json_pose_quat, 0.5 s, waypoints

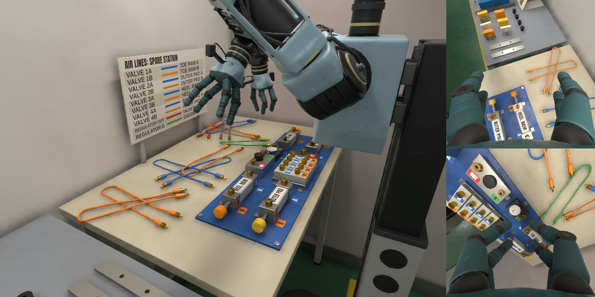R 366 -210 217, -11 -14 -98, 79 -62 0, 26, tips 18 -21 131, 19 21 131, -19 21 131, -19 -21 131. L 346 202 314, 22 60 -77, 94 -35 0, 112, tips 19 66 131, 19 -66 131, -19 -66 131, -19 66 131. Base. Camera -11 738 495, 47 -79 -40, -86 -50 -2
{"right": {"position": [0.366, -0.210, 0.217], "rotation": [0.038, 0.896, 0.435, -0.081], "gripper": 0.026, "thumb": [0.018, -0.021, 0.131], "index": [0.019, 0.021, 0.131], "middle": [-0.019, 0.021, 0.131], "ring": [-0.019, -0.021, 0.131]}, "left": {"position": [0.346, 0.202, 0.314], "rotation": [0.195, -0.771, -0.537, -0.281], "gripper": 0.112, "thumb": [0.019, 0.066, 0.131], "index": [0.019, -0.066, 0.131], "middle": [-0.019, -0.066, 0.131], "ring": [-0.019, 0.066, 0.131]}, "base": [0.000, 0.000, 0.000]}

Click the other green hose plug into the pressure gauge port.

{"right": {"position": [0.426, -0.349, 0.169], "rotation": [0.110, 0.887, 0.310, -0.324], "index": [0.019, 0.021, 0.132], "middle": [-0.019, 0.022, 0.131]}, "left": {"position": [0.347, 0.201, 0.314]}}
